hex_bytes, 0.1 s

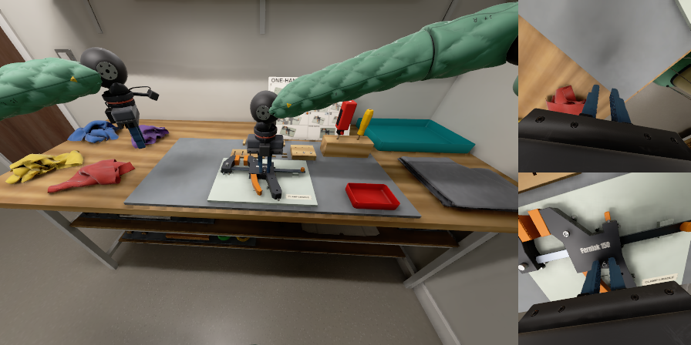R 20 369 478, 0 100 -2, 100 0 -6, 16. L -385 279 500, 0 100 0, 45 0 -89, 21. Base. Head 3 38. Camera 435, 0 63 78, 100 0 0

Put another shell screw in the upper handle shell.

8018047ED800800800CA9800800800800800800CFF800800800800800
